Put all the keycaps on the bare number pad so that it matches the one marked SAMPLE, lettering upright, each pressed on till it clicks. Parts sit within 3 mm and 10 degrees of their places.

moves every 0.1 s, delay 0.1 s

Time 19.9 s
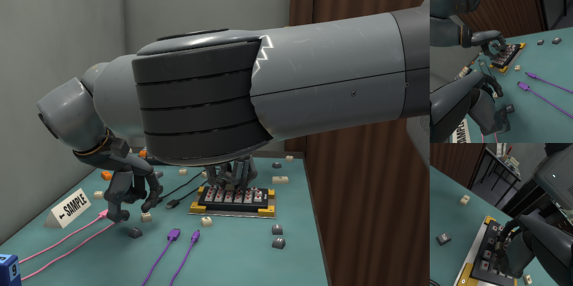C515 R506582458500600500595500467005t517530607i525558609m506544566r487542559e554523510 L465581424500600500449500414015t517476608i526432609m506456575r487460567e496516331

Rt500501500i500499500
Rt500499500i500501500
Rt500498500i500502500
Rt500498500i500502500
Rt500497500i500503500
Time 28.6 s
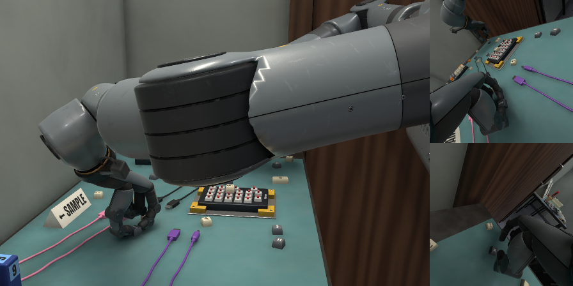C515 R539582515500600500597500524009t517528607i526564609m506544575r487540566e594501525 L465588424500600500448500415004t517470607i525442609m506456571r487460563e496520333

L500488500m500500497r500499498
hold
hold
L501499501m500500499r500499499
L504492505500503500500
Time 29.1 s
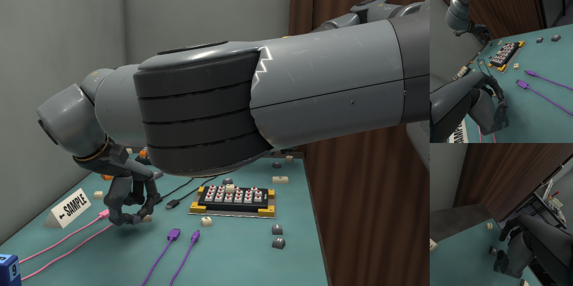C515 R539582515500600500597500524009t517528607i526564609m506544575r487540566e594501525 L464583424500600500448500415004t518470608i525442609m506456567r487459560e496518332

L509484511500508500500
L518482523500515500500
L526485534500522500500e494496535
L533491544500528500500e495498549
L537497549499531499500e500502560
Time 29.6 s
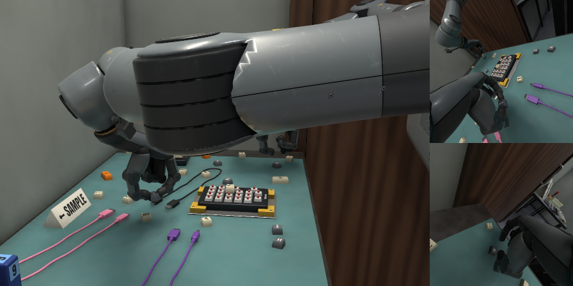C515 R539581514500600500597500524009t517528607i526564609m506544575r487540566e594501525 L474576436500600501427500431004t518470608i525442609m506456567r487458559e494517341

L540500550499532500500e505503567
L539499550500532500500e513500568
L536500545500529500500e519499565
L531501538500525500500e523499558
L522506527500518500500e522501544
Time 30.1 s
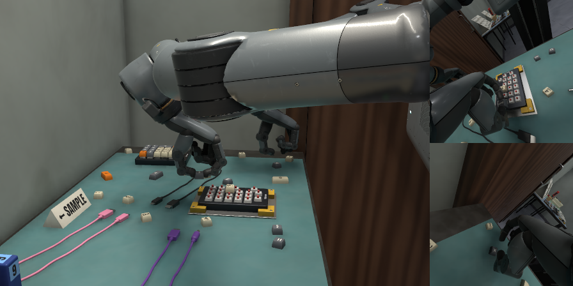C515 R539582515500600500597500524009t517528607i526564609m506544575r487540566e594500525 L494576461501600500402501482004t518470608i525442609m506456567r487458559e499517375

L513511516500511500500e517502529
L505510507500505501500
L501506502
hold
hold
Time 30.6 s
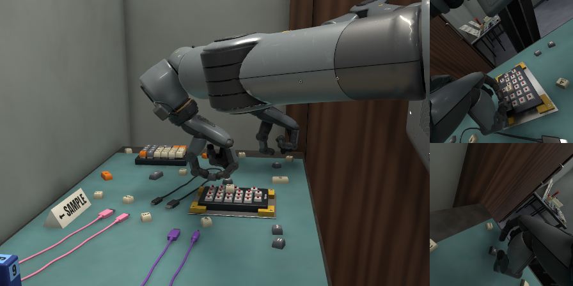C515 R539582515500600500597500524009t517528607i526564609m506544575r487540566e594501525 L499580467500600500400500496004t518470608i525442609m506456567r487458559e507518389

L500500500
hold
R500501500
R500507500 L500501500
R500514500 L501503500
R500516500 L501504500
R500515500 L500505500
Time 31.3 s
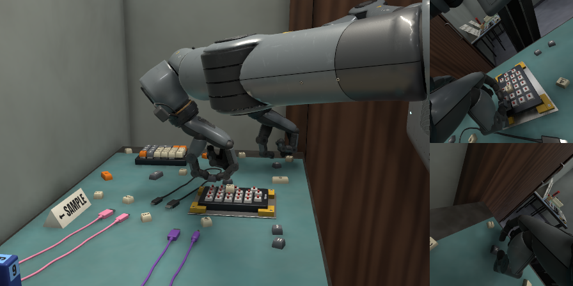C515 R538585515500600500597500524009t517528607i526564609m506544575r487540566e593502526 L500581467500600500400500496004t518470608i525442609m506456567r487458559e507518389

R500511500 L500505500
R500506500t500503500i500497500 L500504500
Rt500505500i499495500 L500503499
Ri499495500 L500502499t500497499i500503498
Ri499495499 Lt500499500i500501500
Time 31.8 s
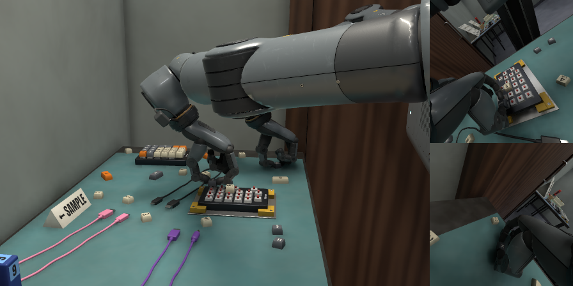C515 R538590515500600500597500524006t517530607i525562609m506544575r487540566e592505526 L500583467500600500400500496004t518470608i525442609m506456567r487458559e508520390

Rt501498500i500498499 Lt500501500i500499500
Rt501501499i500497498m500500497r500500498 Lt500502500
Rr500500497 Lt500502500i500498500
Rt501504498i500496498m500500497 Lt500503500i500497500
Rt500504499m500500497r500500497 L500500500t500503500i500496500
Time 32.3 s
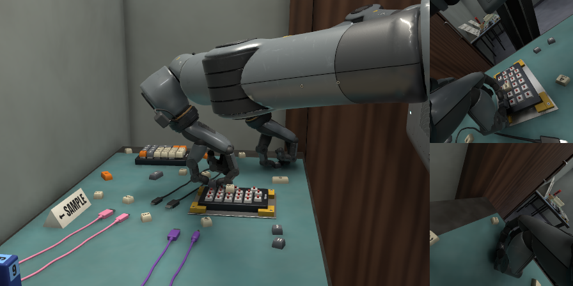C515 R538590515500600500597500524005t517531607i525559609m506544573r487541565e592504526 L500583467500600500400500496006t517472608i525441609m506456567r487458559e508520390

Rm500500497r500500497 Lt500501500
Rm500500497 Lt500499500i500497500
R501496500m500500497r500500497
R501492500
R500486500
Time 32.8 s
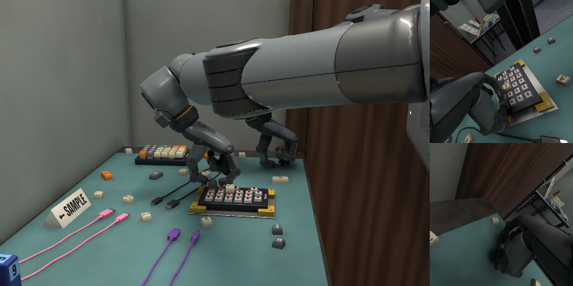C515 R539589515500600500597500524004t517531607i525559609m506544568r487541561e592504526 L500583467500600500400500496010t517473608i525437609m506456567r487458559e508520390

R500481500m500500498r500501499
R499481500
R500484500 Li500500501
R500491499
hold
